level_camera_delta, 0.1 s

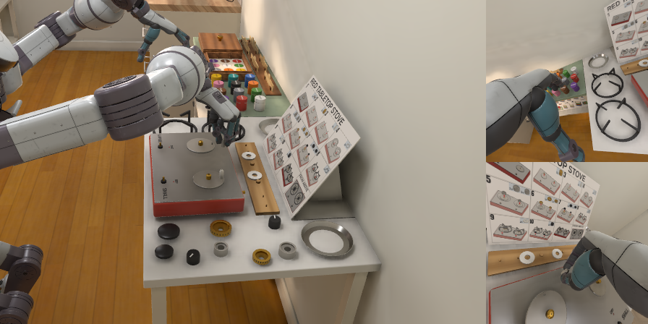R -5 729 1268, 1 100 1, 83 0 -55, 0, tips 22 45 152, 25 72 154, 9 55 79. L -229 599 1595, 1 100 1, -86 1 -50, 119, tips 22 29 142, 30 -145 144, 6 -145 145. Base. Camera 843, 4 53 84, 100 -8 0

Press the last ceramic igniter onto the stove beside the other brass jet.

R474500536500509500500t501509497i501491497m500500500 L500500500500500500500t500501500i500500499m500500500 B500500500
